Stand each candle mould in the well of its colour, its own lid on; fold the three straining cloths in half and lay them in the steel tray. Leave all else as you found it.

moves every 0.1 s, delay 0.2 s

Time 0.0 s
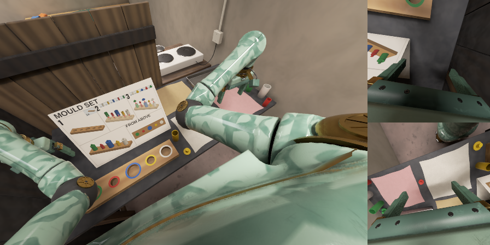C555 R554595356501600500412501453110e505568310 L370621291501600499412500453110e430587257 E472555

hold
R496501498
R489503495500500500494e491499492
R481505492e488504484 L500499499
R476507490e496518478 L500499499
R482506492e502520483
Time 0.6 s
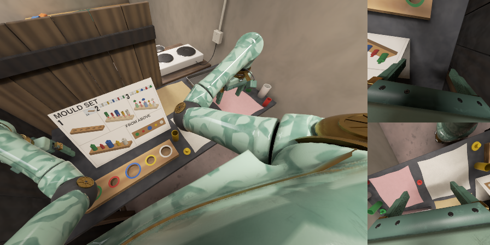C555 R551596355501600500412501453104e503568308 L370621291501600499412500453110e430587257 E472555

R493504497
R499501500
hold
hold
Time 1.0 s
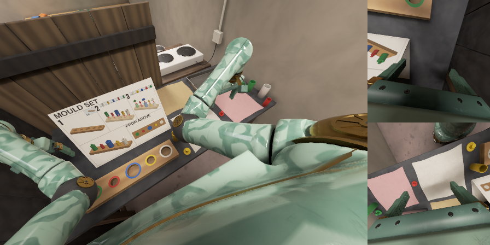C555 R545598353501600500412501453104e502574302 L370621290501600499412500453110e430587257 E472555

hold
hold
R501499499
hold
hold
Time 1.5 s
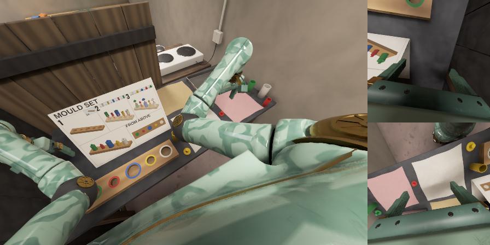C555 R545598353501600500412501453104e502574302 L370621291501600499412500453110e430587257 E472555

hold
R501500499
R503500499499499498500
R507499498498497495500
R511498497497494492500
R515497496495492489500
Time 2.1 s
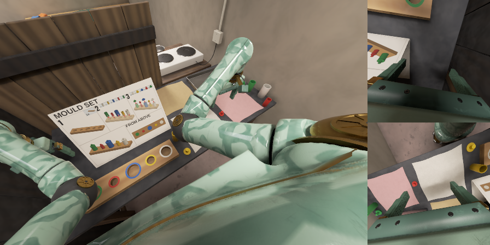C555 R545598352502600499412501453104e502574302 L370621291501600499412500453110e430587257 E472555

R520496495493490486500
R524493494491488482500
R528488494489486479500
R530483494486485475500
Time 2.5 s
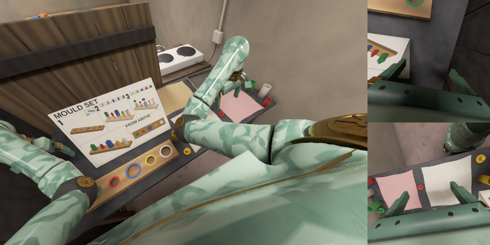C555 R552597351518598493419511443104e504576302 L370621291501600499412500453110e430587257 E472555

R531476495484483472500e514515497
R531468498481482469500e517517496
R527460501478481465500e517517495
R521452504475481462500e518518494
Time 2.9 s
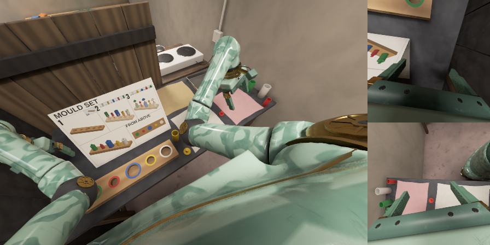C555 R564590349554583483440523423104e509581301 L370621291501600499412500453110e430587257 E472555

R510445508473482459500e520519493
R497440514473483457500e521519492
R482441519475484456500e523518491
R467446522479484458500e525517492
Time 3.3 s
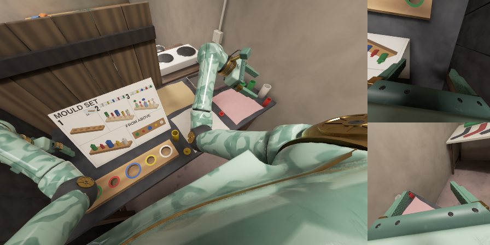C555 R572570351592535481475514404104e516588299 L370621290501600499412500453110e430587257 E472555

R457455523485482462500e527516494
R453467523492479470500e529514496
R452479523499474479500e530511500
R453490524503467490500e532508503
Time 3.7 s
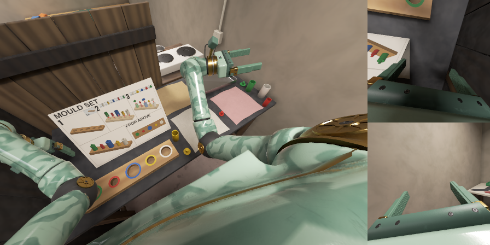C555 R559547360596473503501490401104e526595296 L370621291501600499412500453110e430587257 E472555

R454501524503462498500e533506505
R453511523498460502500e534505504
R451520520491461499500e535505500
R449529514484463489500e539507493
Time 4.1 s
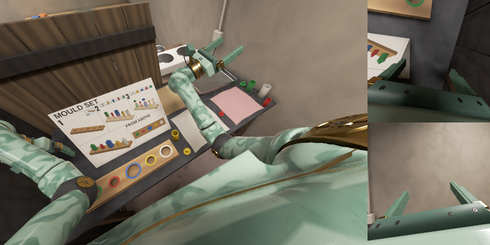C555 R539542370579455543542488410104e538599297 L370621291501600499412500453110e430587257 E472555

R448537505479466475500e545510484
R452541495479471462500e546510476
R457540486484475455500e544508471
R462536478491477455500e541505470
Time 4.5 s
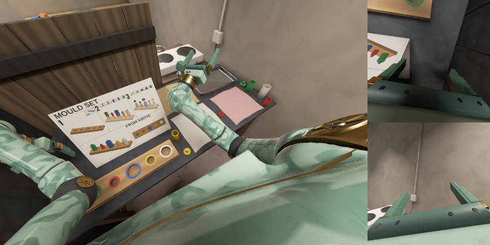C555 R517554376538461584576461448104e554602295 L370621291501600499412500453110e430587257 E472555

R463531472497477458500e537502472
R462526466503475462500e534498476
R461517462507473469500e530496483
R460509460510470477500e524494491
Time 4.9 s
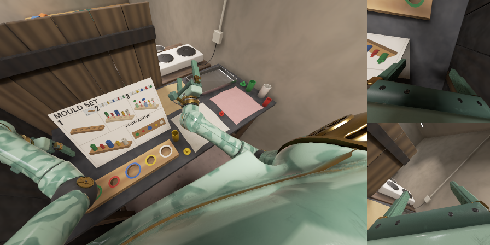C555 R500570368483469593545413479104e570604282 L370621291501600499412500453110e430587257 E472555

R459500461511468485500e517494501
R459494463510466491500e510494511
R459490465507465494500e504493520
R462490469504465494500e499492527
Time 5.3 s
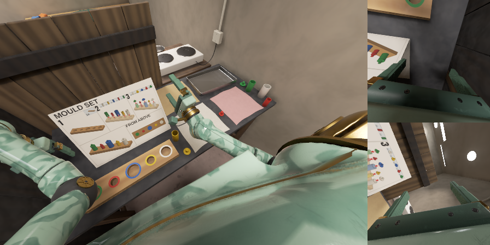C555 R482575351437472572519404480104e580602278 L370621291501600499412500453110e430587257 E472555

R467493473501466492500e495491531
R472499478498469489500e493490533
R478505484495472485500e491488535
R485511490493476480500e491486535
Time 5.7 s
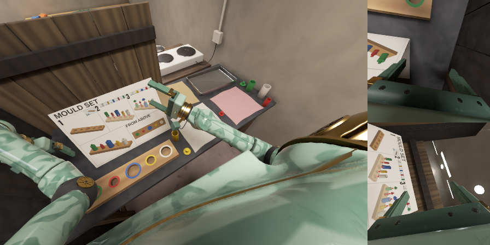C555 R466573338408476531519403483104e580600287 L370621291501600499412500453110e430587257 E472555

R492515497493481476500e492484534
R499518503493486474500e493482532
R505519508494491473500e494481530
R511519510496494471500e494479529
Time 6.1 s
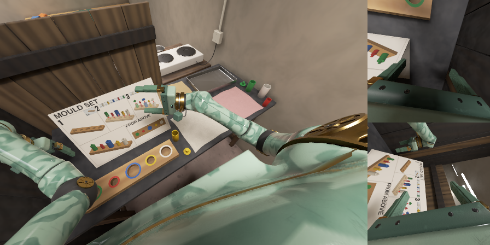C555 R460578333400505498495400495104e576594301 L370621291501600499412500453110e430587257 E472555

R516519511498497470500e496477529
R520518510501498470500e498474529
R524518507505496469500e499471528
R529517503509493469500e502467527
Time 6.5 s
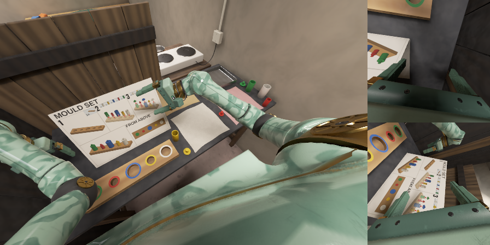C555 R464587337411544488455410500104e574586313 L370621291501600499412500453110e430587257 E472555

R534517498511491471500e505466524
R536517495511489474500e508467519
R536515494510488477500e508470515
R536513495508489479500e508473512
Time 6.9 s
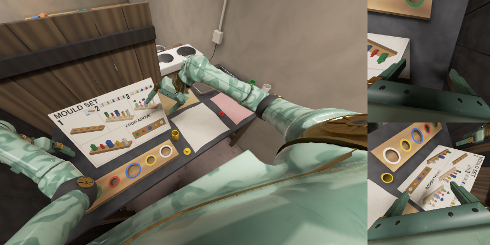C555 R476594339440579490422439486104e575573324 L370621290501600499412500453110e430587257 E472555

R535511496506490481500e508476509
R534509498505491483500e507479507
R532507498504492485500e507481505
R530506499503493486500e507483504
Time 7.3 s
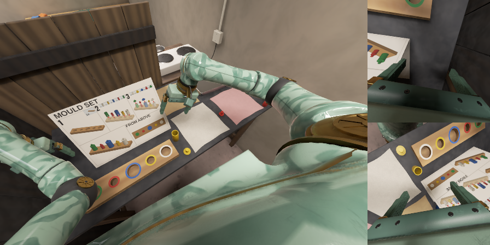C555 R491600338468595494411468468104e579561329 L370621291501600499412500453110e430587257 E472555

R526504499503494488500e506485503
R523503499502495490500e505488502
R520502500502497492500e505490501
R516502500501498493500
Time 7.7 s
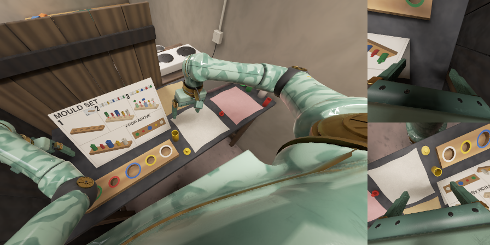C555 R504602338488599498410489458104e582554331 L370621291501600499412500453110e430587257 E472555

R512501500501498495500
R508500500501498497500
R504500500500499498500
hold
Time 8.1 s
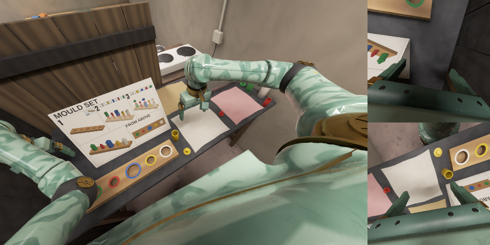C555 R511603338498600500411498454104e584551331 L370621290501600499412500453110e430587257 E472555

hold
hold
R492504496500500500495
R483510493500500500485
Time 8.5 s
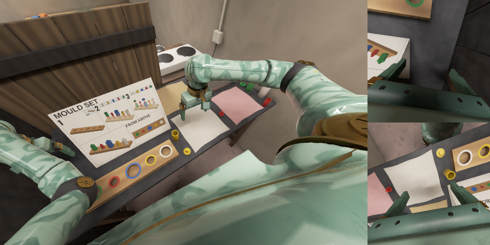C555 R512603338500600500412500453104e584550331 L370621291501600499412500453110e430587257 E472555

R473517491
R466522489501500500490
R464524487
R465527487500500501492
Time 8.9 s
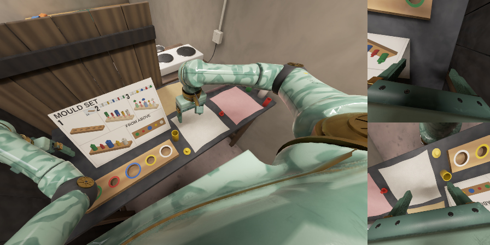C555 R506607336500600500412500453089e577554332 L370621291501600499412500453110e430587257 E472555

R473532490
R482537493
R491531496
R497520499
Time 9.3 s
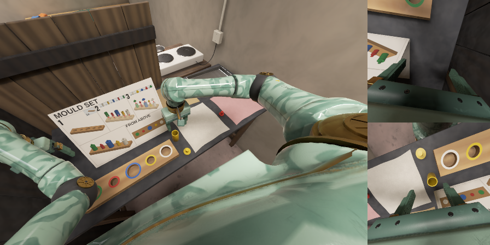C555 R492619332500600500411500453071e564562333 L370621291501600499412500453110e430587257 E472555

R500509500
hold
hold
hold
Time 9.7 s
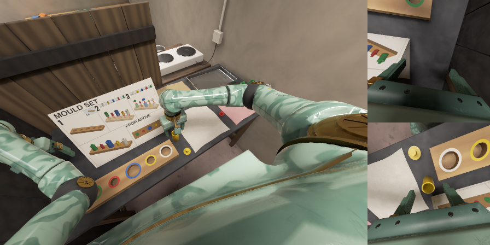C555 R489629331500600500412500453071e561568330 L370621291501600499412500453110e430587257 E472555

R501512503501500500492
R501525505501500500485
R500531504
R500529502
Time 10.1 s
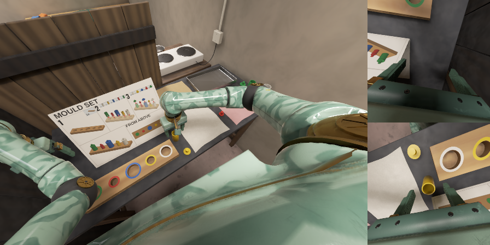C555 R490633332500600500412500453058e561569330 L370621291501600499412500453110e430587257 E472555

R500518500
hold
R500500499
hold
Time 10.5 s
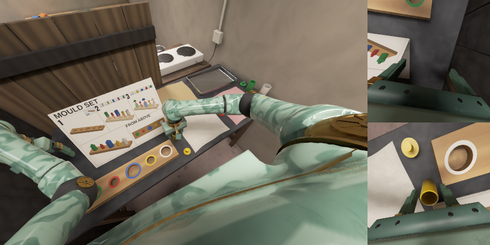C555 R489642332500600500412500453056e560574326 L370621290501600499412500453110e430587257 E472555

R500499500500500500494
R500499500
R500499500500500500494
hold
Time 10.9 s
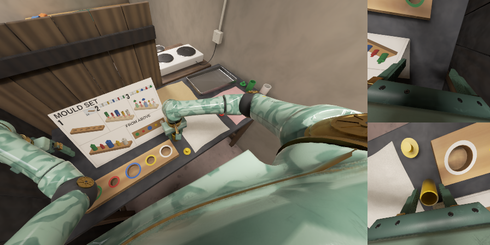C555 R489642332500600500412500453050e560574326 L370621291501600499412500453110e430587257 E472555

R500500500500500500494
hold
R500500499500500500494
hold
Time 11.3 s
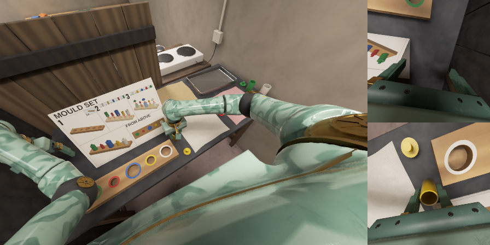C555 R489642332500600500412500453039e560574326 L370621291501600499412500453110e430587257 E472555

R501499499500500500494
hold
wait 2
R500492500
R499483500
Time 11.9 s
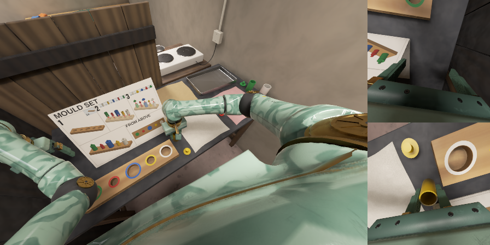C555 R490642332500600500412500453035e560574326 L370621291501600499412500453110e430587257 E472555

R499473499
R497468496
R488471487
R479479476
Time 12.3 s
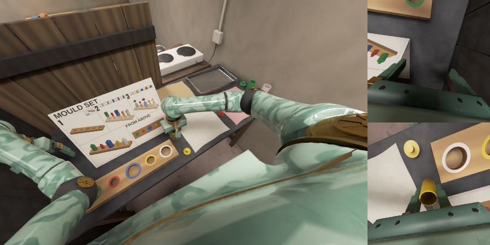C555 R489636332500600501412500453035e561571328 L370621291501600499412500453110e430587257 E472555

R472489469
R470496466
R470499465e465507493
R470499465
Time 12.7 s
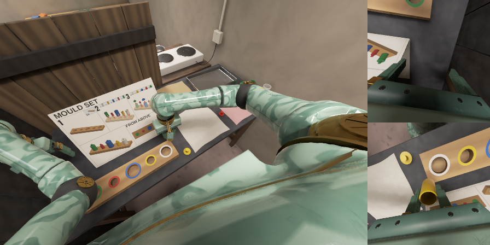C555 R481627324500600501412500453035e553568330 L370621291501600499412500453110e430587257 E472555

R469500465
R470500466
R475504471
R482508479
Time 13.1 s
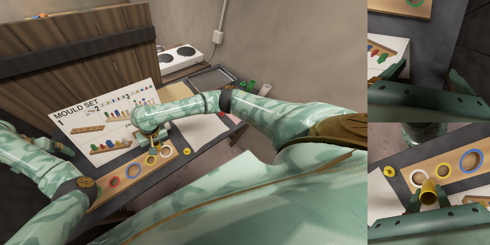C555 R468627309500600501412501453035e537570327 L370621291501600499412500453110e430587257 E472555

R490511488
R497511496
R500507500
hold
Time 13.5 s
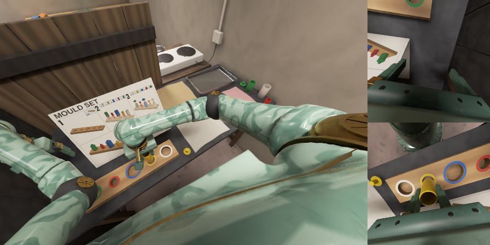C555 R460630300500600501411501453035e527572323 L370621291501600499412500453110e430587257 E472555

hold
hold
R502503501
R503507503
R502509503
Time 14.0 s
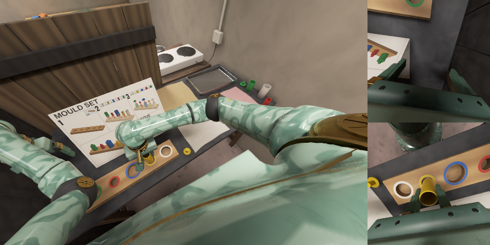C555 R459632300500600501412500453035e528574322 L370621291501600499412500453110e430587257 E472555

R501508502
R500505500
hold
hold
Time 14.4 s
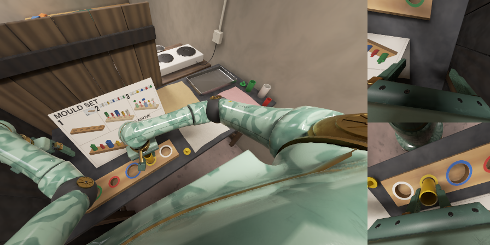C555 R460636301500600500412500453035e529575321 L370621291501600499412500453110e430587257 E472555

hold
R500502500
R500504500
R500507499
R500508499
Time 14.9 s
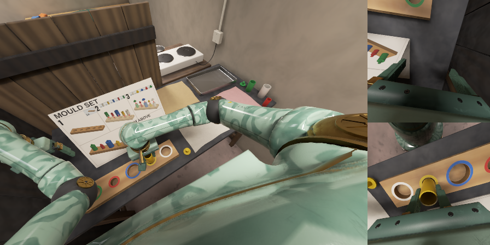C555 R460637301500600500412500453035e529576321 L370621291501600499412500453110e430587257 E472555

R500509500
R500509500
R500507499
R500508500
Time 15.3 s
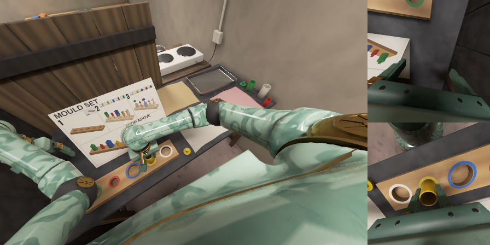C555 R460640301500600500412500453035e529577319 L370621291501600499412500453110e430587257 E472555

hold
hold
R501505500
R501503500500500500515
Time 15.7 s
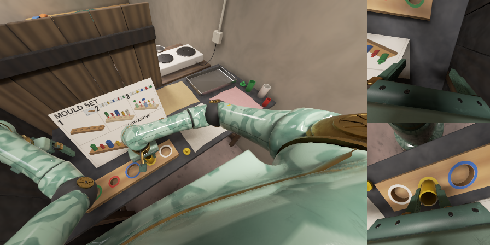C555 R460641301500600501412501453035e528578320 L370621291501600499412500453110e430587257 E472555

R501502500
hold
R500499499500500501500
R500499499500500501510
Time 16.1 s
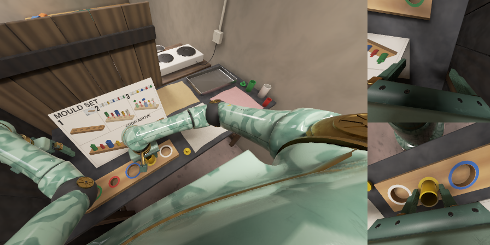C555 R460641301501600501412501453050e529578319 L370621290501600499412500453110e430587257 E472555

R500498500
R500496500500500500505
R500490500e500498501
R501483499500500500505
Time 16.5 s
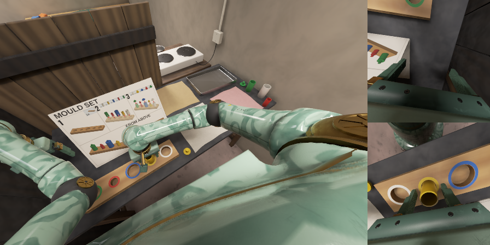C555 R460641301500600501412500453065e529578319 L370621291501600499412500453110e430587257 E472555

R501474499
R501469500
R500470500
R500476500
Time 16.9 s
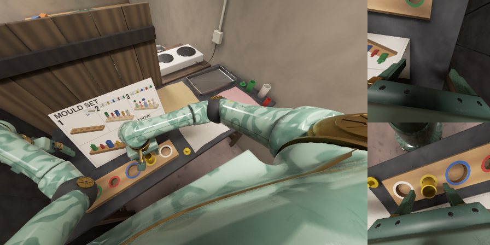C555 R460632301499600501412500453070e529575321 L370621291501600499412500453110e430587257 E472555

R500486500
hold
hold
hold
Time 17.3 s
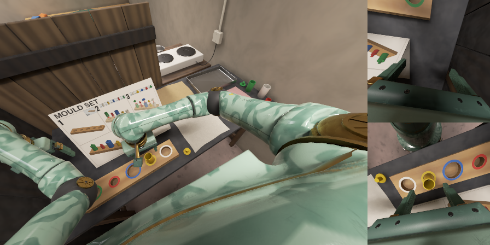C555 R460624301499600501412500453070e528569325 L370621291501600499412500453110e430587257 E472555

hold
R506498504500498500500
R513497510501496500504
R520496517501494501500
R526496522501493501503
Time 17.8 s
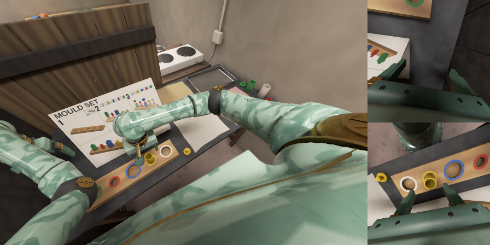C555 R462624302500600501412500452072e529569325 L370621291501600499412500453110e430587257 E472555

R531495527501491501500e537499509
R534495529501490501503e541499508
R535495530501489501500e542496506
R535494530502489500503e541494504
